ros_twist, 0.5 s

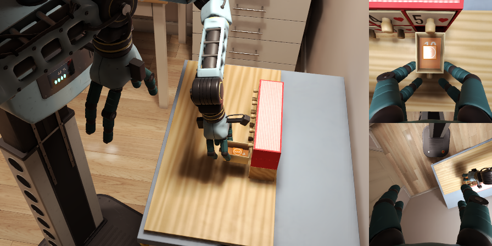R 336 -93 1312, 0 0 -100, 0 100 0, 112, tips 19 -66 131, 19 66 131, -19 66 131, -19 -66 131. L 389 220 899, 20 8 -98, 38 -92 0, 46, tips 18 30 131, 19 -32 131, -19 -24 130, -19 24 130. Base. Camera 718 -492 1873, -36 56 -74, 85 53 -1

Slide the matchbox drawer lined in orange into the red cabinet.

right_twist: {linear: {x: 0.000, y: 0.000, z: 0.000}, angular: {x: 0.00, y: 0.00, z: 0.00}}
right_gripper: {position: 0.112}
right_thumb: {thumb_x: 0.000, thumb_y: 0.000, thumb_z: 0.000}
right_index: {index_x: 0.000, index_y: 0.000, index_z: 0.000}
right_middle: {middle_x: 0.000, middle_y: 0.000, middle_z: 0.000}
right_ring: {ring_x: 0.000, ring_y: 0.000, ring_z: 0.000}
left_twist: {linear: {x: 0.043, y: 0.015, z: 0.001}, angular: {x: 0.02, y: -0.04, z: 0.02}}
left_gripper: {position: 0.030}
left_thumb: {thumb_x: 0.000, thumb_y: -0.003, thumb_z: -0.001}
left_index: {index_x: 0.000, index_y: 0.009, index_z: -0.001}
left_middle: {middle_x: 0.000, middle_y: 0.007, middle_z: -0.001}
left_ring: {ring_x: 0.000, ring_y: -0.007, ring_z: -0.001}
cmd_vel: {linear: {x: 0.000, y: 0.000}, angular: {z: 0.000}}
